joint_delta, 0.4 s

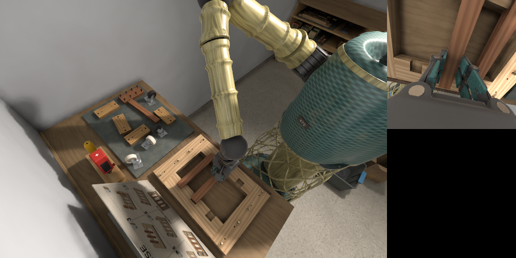R joints 120 16 51 120 -76 -52 64, 566 44 925, 0 0 -100, 42 -91 0, 29. Torso joints 665. Base. Camera 821 259 1652, -25 -52 -81, -94 33 8

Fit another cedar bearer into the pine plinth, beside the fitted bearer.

R496499498500494503504471
